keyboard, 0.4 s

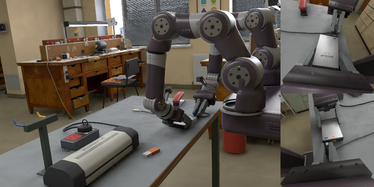R 234 376 1155, -52 56 -65, -78 0 62, 15. L 145 380 1077, 50 58 64, 79 0 -61, 75. Base. Camera 1220, -2 22 97, 100 7 0

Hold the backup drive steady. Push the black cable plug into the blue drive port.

R> a4 f1 s5 x15 L> x10
